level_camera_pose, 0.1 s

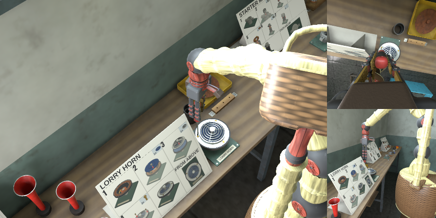R 37 1299 901, -2 100 -2, 55 3 83, 30. Base. Camera 1552, -6 82 58, 100 7 0
R509825475498600498555503583030 B500500500

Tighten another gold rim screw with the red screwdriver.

R509826475498600498556503583000
